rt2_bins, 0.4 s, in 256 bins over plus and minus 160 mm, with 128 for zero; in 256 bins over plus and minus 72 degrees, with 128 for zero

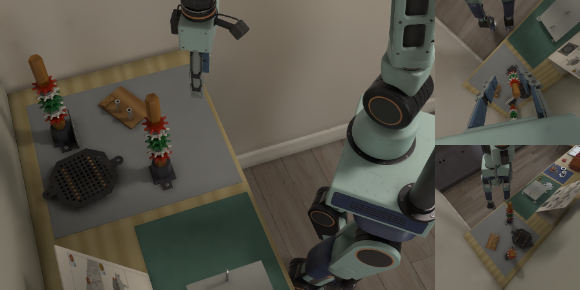R 415 99 1193, 0 0 -100, -21 98 0, 59. Base. Camera 89 828 2111, 21 -52 -83, -93 -37 0

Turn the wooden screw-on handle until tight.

1 128 128 128 128 128 128 147 128 128 128
